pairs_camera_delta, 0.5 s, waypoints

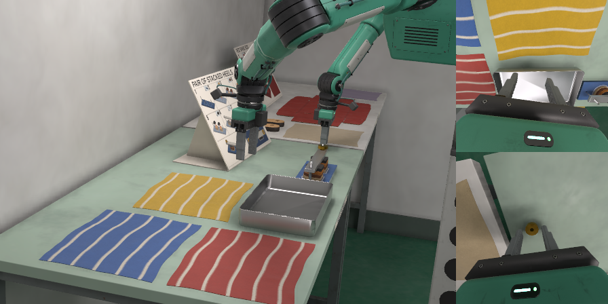R 341 -37 2433, -8 96 27, -26 24 -94, 41. L 48 1 1765, -6 96 27, 46 -21 86, 61. Base. Camera 614, 6 -96 -26

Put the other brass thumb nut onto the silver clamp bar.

R: position x=+0 y=+14 z=+3 rotation rx=+0.0 ry=-0.8 rz=-0.4 | L: position x=+0 y=+0 z=+0
